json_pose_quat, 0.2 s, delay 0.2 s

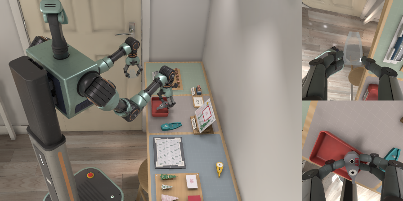R 570 -167 835, 0 0 -100, -13 -99 0, 29, tips 0 -25 129, 12 22 131, -12 21 131. L 608 162 863, 0 1 -100, 81 -59 -1, 39, tips 0 29 145, 12 -28 146, -12 -28 146. Base. Camera -502 -1095 2111, 54 53 -66, 71 -71 1
{"right": {"position": [0.570, -0.167, 0.835], "rotation": [0.002, 0.998, -0.063, 0.000], "gripper": 0.029, "thumb": [0.000, -0.025, 0.129], "index": [0.012, 0.022, 0.131], "middle": [-0.012, 0.021, 0.131]}, "left": {"position": [0.608, 0.162, 0.863], "rotation": [0.003, -0.891, -0.454, 0.000], "gripper": 0.039, "thumb": [0.000, 0.029, 0.145], "index": [0.012, -0.028, 0.146], "middle": [-0.012, -0.028, 0.146]}, "base": [0.000, 0.000, 0.000]}

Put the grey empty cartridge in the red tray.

{"right": {"position": [0.582, -0.143, 0.828], "rotation": [0.001, 0.939, -0.344, 0.001], "gripper": 0.014, "thumb": [0.000, -0.020, 0.127], "index": [0.012, 0.018, 0.129], "middle": [-0.012, 0.017, 0.129]}, "left": {"rotation": [0.004, -0.891, -0.454, 0.001], "gripper": 0.025, "thumb": [0.000, -0.006, 0.131], "index": [0.012, 0.000, 0.136], "middle": [-0.012, 0.002, 0.134]}}
